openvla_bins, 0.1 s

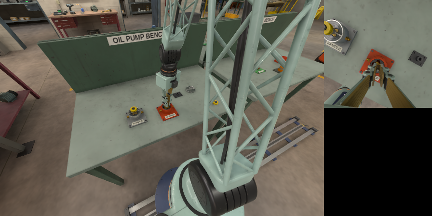R 35 -36 763, 0 66 75, 71 -53 46, 11. Base. Camera 636, 0 -66 -76

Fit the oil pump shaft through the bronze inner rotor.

128 129 129 128 128 128 0 128 128 128
